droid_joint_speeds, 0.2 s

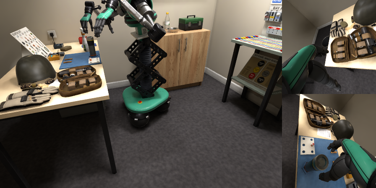R joints 66 35 -50 117 67 -81 9, 452 -10 982, 0 1 -100, 53 85 1, 78, tips 15 0 124, 24 93 126, 6 93 125, -10 40 66, -21 39 60. L joints -13 54 57 133 54 -105 33, 346 478 1032, 0 1 -100, -85 -53 -1, 96, tips 15 12 123, 21 -106 124, 4 -106 125, -12 -107 122, -28 -104 102. Torso joints 231. Base. Camera 388 1541 1207, -19 -84 -51, -97 25 -5

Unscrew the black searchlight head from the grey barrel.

[0.05, -0.19, -0.29, 0.36, -1.22, -0.63, 2.07, 0.19, 0.000, 0.000, 0.000, 0.000, 0.000, 0.000, 0.000, 0.000, 0.000, 0.000, 0.000, 0.000, 0.000, 0.000, 0.000, 0.00, -0.01, 0.01, 0.00, 0.00, 0.00, -0.01, 0.00, 0.000, 0.000, 0.000, 0.000, 0.000, 0.000, 0.000, 0.000, 0.000, 0.000, 0.000, 0.000, 0.000, 0.000, 0.000, 0.000, 0.000, 0.000, 0.00]
